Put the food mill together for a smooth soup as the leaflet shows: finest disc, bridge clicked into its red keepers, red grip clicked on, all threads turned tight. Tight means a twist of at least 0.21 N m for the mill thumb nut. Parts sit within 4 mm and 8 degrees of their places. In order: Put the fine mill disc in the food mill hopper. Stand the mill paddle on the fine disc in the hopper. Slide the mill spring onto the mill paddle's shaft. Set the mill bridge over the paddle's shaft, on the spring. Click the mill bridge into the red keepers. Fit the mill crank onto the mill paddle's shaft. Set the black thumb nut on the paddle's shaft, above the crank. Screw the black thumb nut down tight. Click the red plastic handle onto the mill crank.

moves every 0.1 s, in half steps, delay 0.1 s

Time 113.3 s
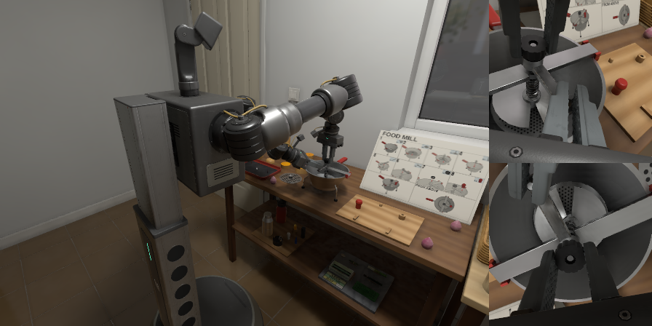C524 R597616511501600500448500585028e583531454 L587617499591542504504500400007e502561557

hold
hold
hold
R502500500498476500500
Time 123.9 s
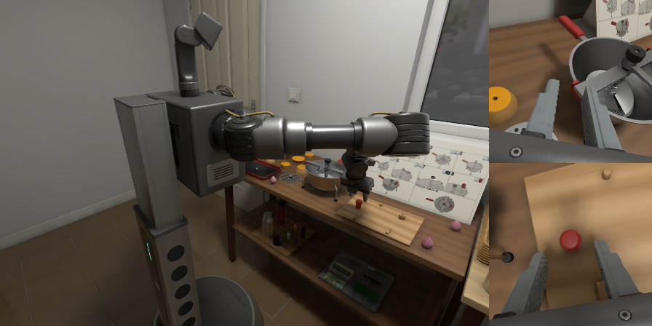C524 R618639467535587534569500428048e597547389 L568611535591542504504500400025e473552586

R515538515
R511526509
R504512506
hold
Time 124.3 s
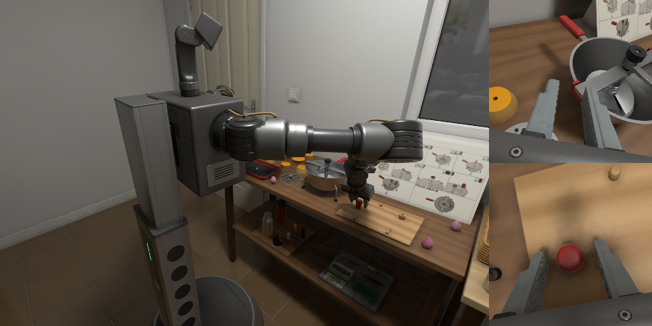C524 R622647470535587534569500428048e598552393 L568611535591542504504500400025e473552586

R500500500
R500500500500500500466
hold
hold
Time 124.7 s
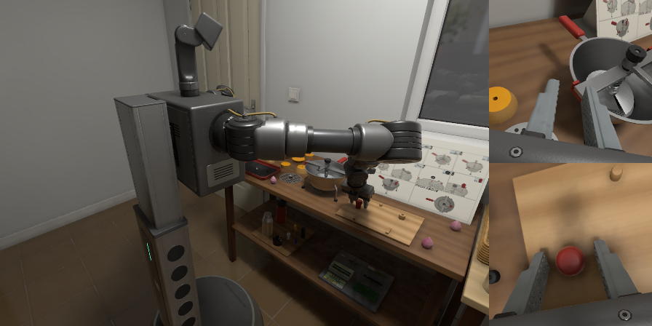C524 R622648470535587534569500428039e598553394 L568611535591542504504500400025e473552586

hold
hold
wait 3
R496468500500498500500
R492436505500496500500e500456494
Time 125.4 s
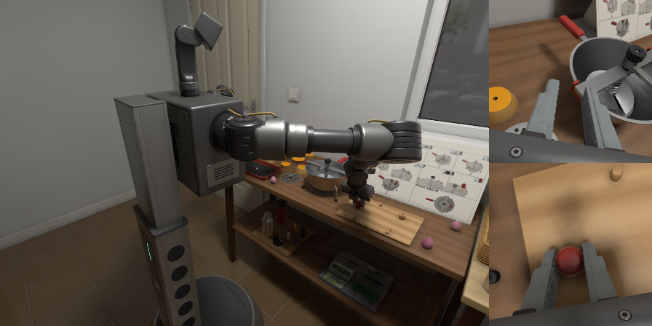C524 R622648470535587534569500428025e598553394 L568611535591542504504500400025e473552586

R479404513500490500500
R460394525498484500500
R438394538498478500500
R423406549500474500500
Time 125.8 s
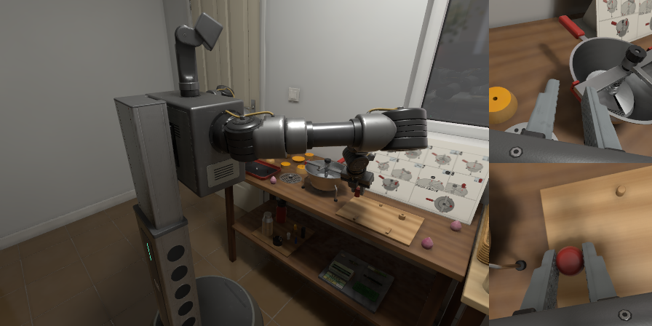C524 R618632473533587536574500432025e597542392 L568611535591542504504500400025e473552586

R410420558500474500500e495442540
R402432562500474500500e494444557
R398444565500476502500e492450567
R404456560500480502500e490458569
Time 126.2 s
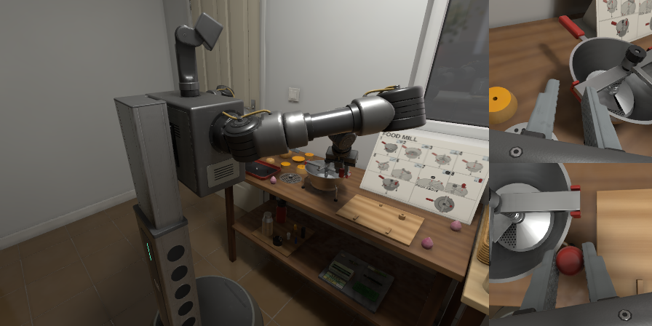C524 R601615483526587542584500446025e596531399 L568611535591542504504500400025e473552586

R421470549500486500500
R442478536500492500500
R467490518
R488496507500498502500
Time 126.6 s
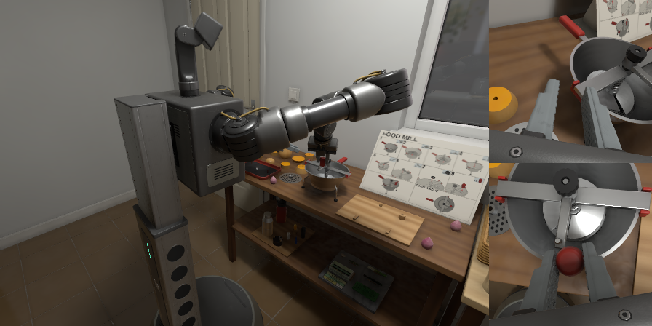C524 R585608494522587544590500455025e594524412 L568611535591542504504500400025e473552586

hold
hold
hold
R505504518
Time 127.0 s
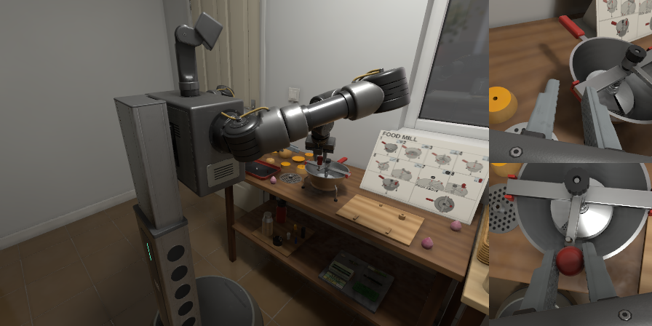C524 R583607494521587544590501456025e594523413 L568611535591542504504500400025e473552586

R510510533
R512514533
R509514521
hold
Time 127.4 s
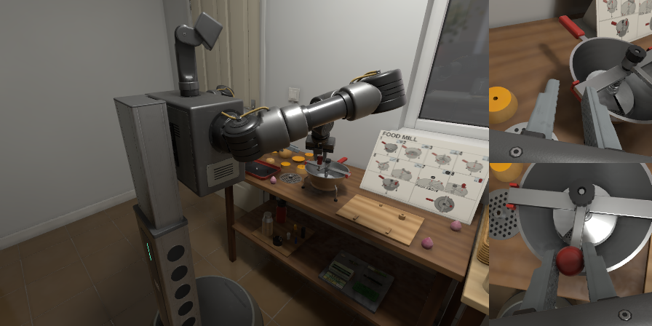C524 R585609500520587544590501456025e594526418 L568611535591542504504500400025e473552586

hold
hold
R500500500
hold
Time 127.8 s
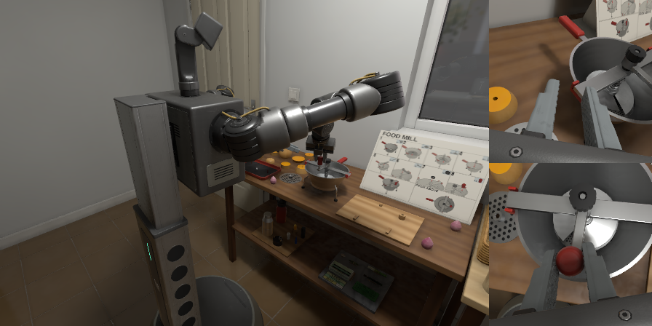C524 R585610500521587544590501456025e594526418 L568611535591542504504500400025e473552586

R500504500
R500506500
R500510500
R500512500
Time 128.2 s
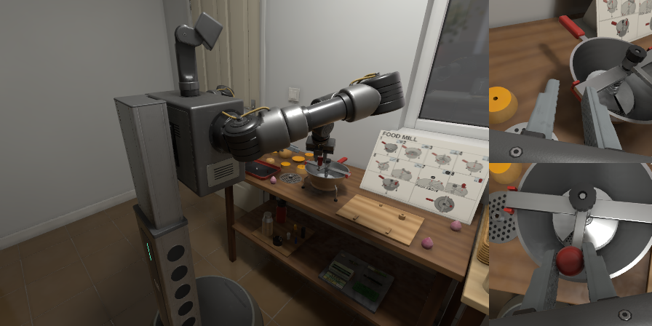C524 R586611500521587544590501456025e595527418 L568611535591542504504500400025e473552586

R498512500
R498510500
R500510500
R500512500
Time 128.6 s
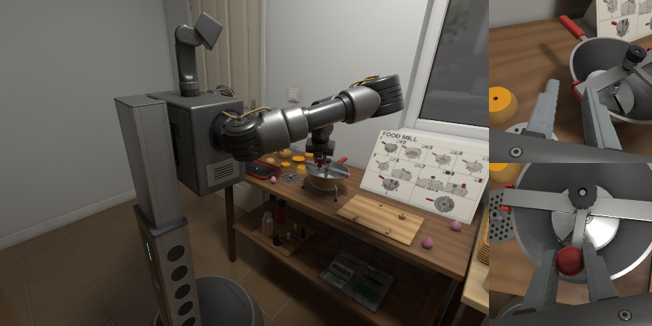C524 R585613500521587544590501456025e595529418 L568611535591542504504500400025e473552586

R500512500
R500512500
R500512500
R500514500
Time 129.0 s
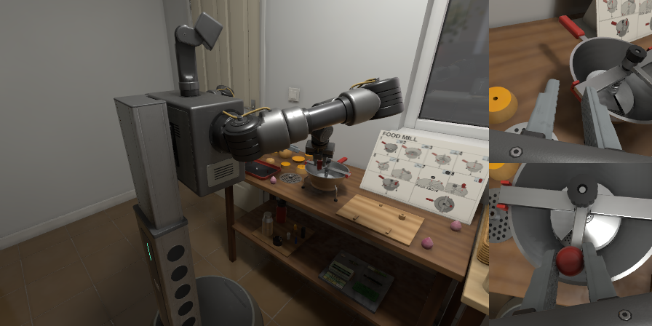C524 R585615500521587544590501456025e595530419 L568610535591541504504500400025e473552586

R502518500
R504522502
R504526502
R506530502
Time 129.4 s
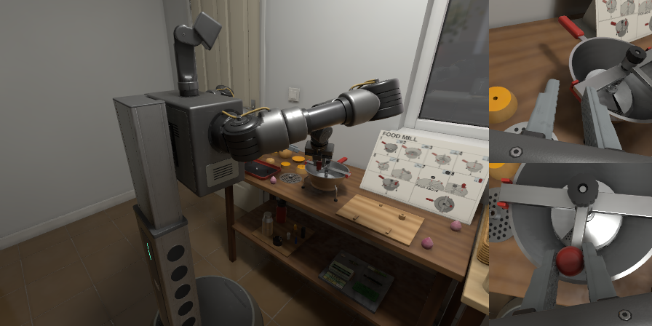C524 R585616500521587545590501456025e596531418 L567610535591541504504500400025e473552586

R506534500
R504502502498500500500
hold
hold
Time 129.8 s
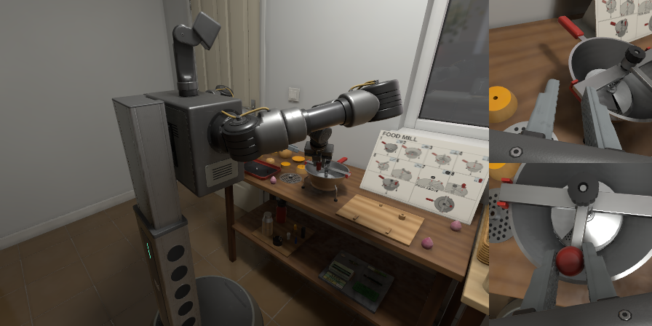C524 R585616500522586546590500456025e596531418 L567610535591541504504500400025e473552586

hold
hold
hold
R504498500498500500500
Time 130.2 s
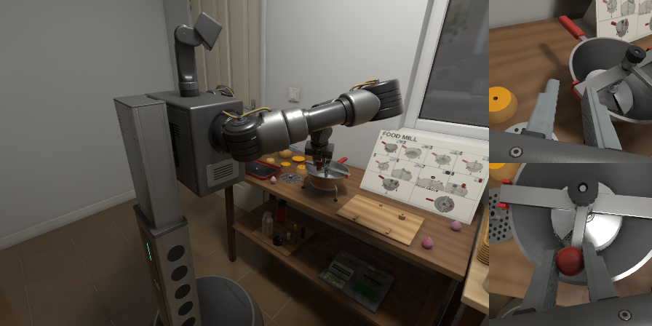C524 R585616500521587545590501456025e596531419 L567610535591541504504500400025e473552586

R504494500
R502492500
hold
hold
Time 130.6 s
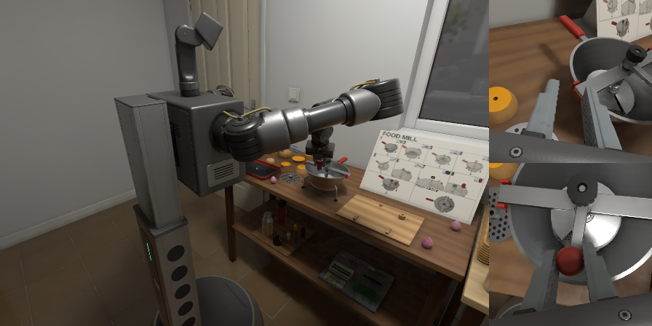C524 R585615500520588544590501457025e595530419 L568611535591542504504500400025e473552586

hold
R500496500500500500514
hold
R500498498
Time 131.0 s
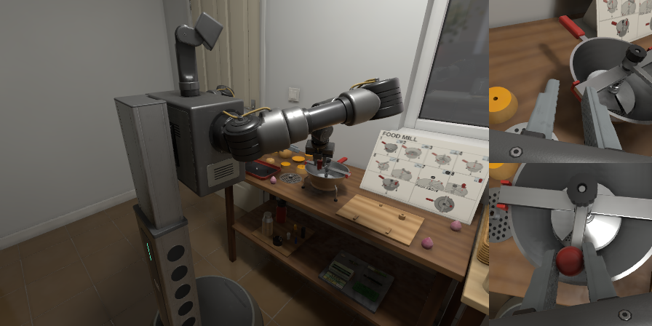C524 R586615501520588544590501456029e595530419 L568611535591542504504500400025e473552586

hold
hold
hold
hold
R496476494
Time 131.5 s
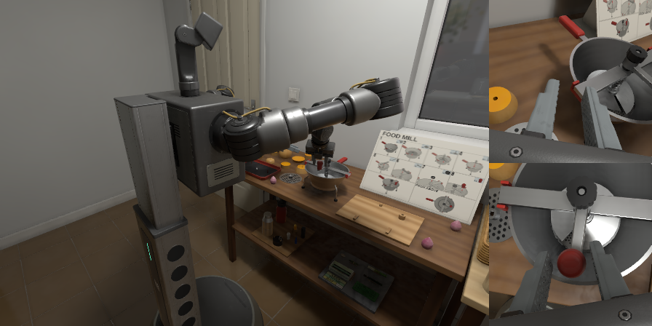C524 R586615500521588544590501456039e595530419 L568611535591542504504500400025e473552586

R493450486
R491422479
R486410471e484434465
R486404469e479430461
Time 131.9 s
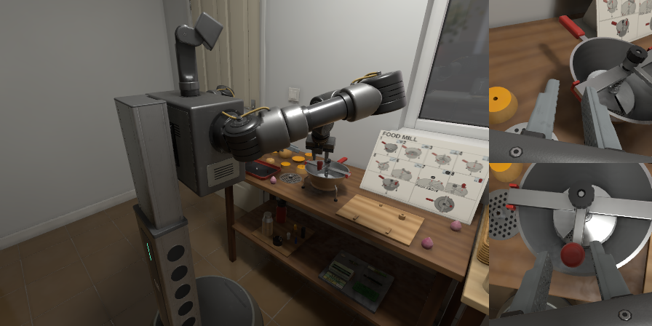C524 R584604497521587544590501456039e593521413 L568611535591542504504500400025e473552586

R486412469e479438459
R488430473500500500500e482454465
R493450478
R495474488
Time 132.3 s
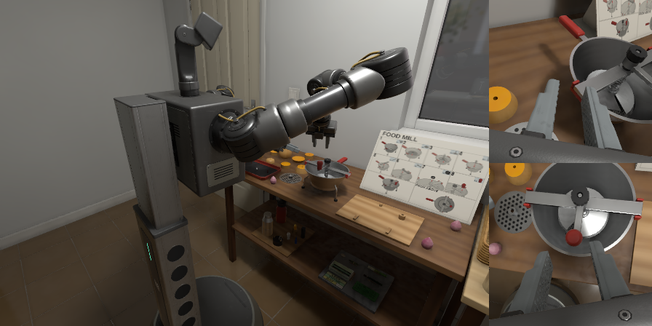C524 R582588491521587544590501456039e590510406 L568611535591542504504500400025e473552586

hold
hold
R500500502
hold
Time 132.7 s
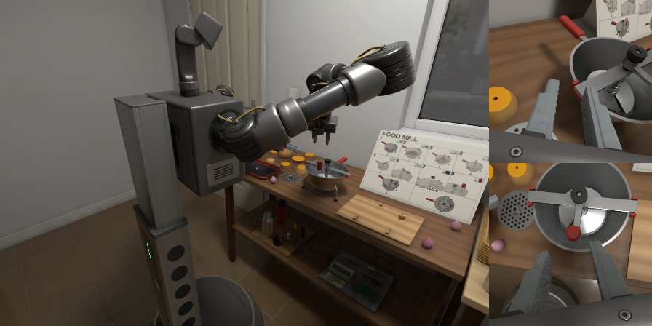C524 R581586491521587544590501456039e589510406 L568611535591542504504500400025e473552586

hold
hold
hold
hold
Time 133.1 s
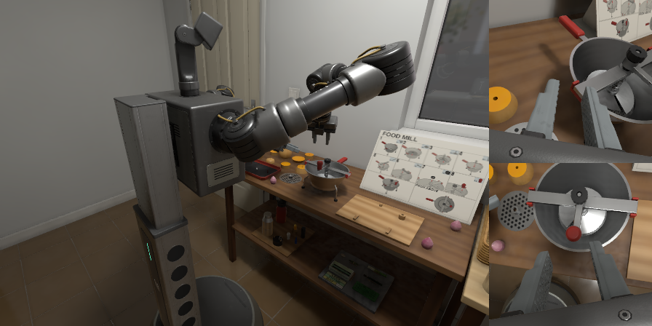C524 R581585491521587544590501456039e589510406 L568611535591542504504500400025e473552586

hold
hold
hold
hold
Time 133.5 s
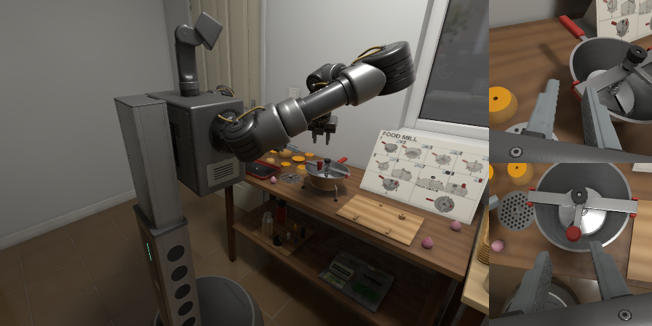C524 R581586491521587544590501456039e589510406 L568611535591542504504500400025e473552586

done
